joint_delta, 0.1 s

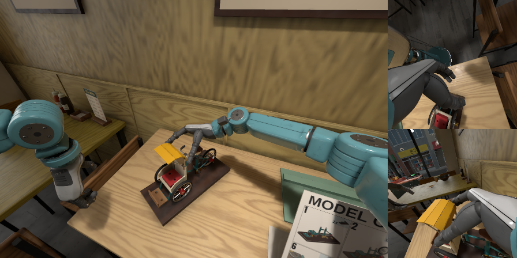R joints 83 30 -86 70 137 -44 -4, 554 -9 209, -47 68 -56, 82 57 -1, 96, tips 16 -11 124, 24 103 125, 7 105 125. L joints 108 53 -100 117 94 -84 -120, 462 235 216, 62 -5 -78, 78 -4 62, 56, tips 15 -11 124, 23 -82 125, 7 -82 125. Torso joints 285. Base. Head -7 37. Camera 163 -11 594, 79 -10 -60, -12 -99 0

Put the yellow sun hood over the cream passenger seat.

R508503500507498499510500t500500500i500502500m500500500 L500500500500500500500501t500500500i500500500m500500500
